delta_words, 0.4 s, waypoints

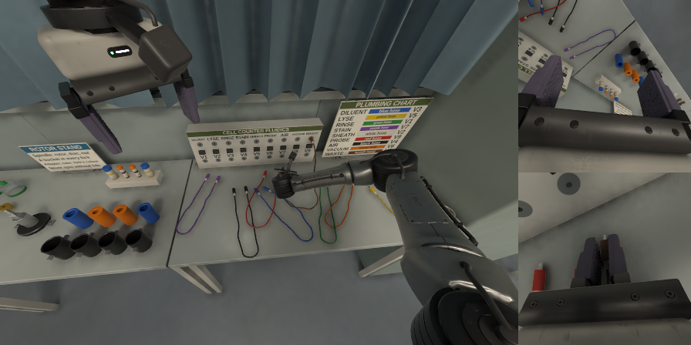R 119 583 534, 18 50 85, 98 0 -20, 13. L -143 128 207, 0 100 0, -76 0 -65, 94. Base. Camera 606, 0 74 67, 100 0 0

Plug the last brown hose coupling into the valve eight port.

R up 20 tipaway 0 close 13 L down 1 near 1 B500500500
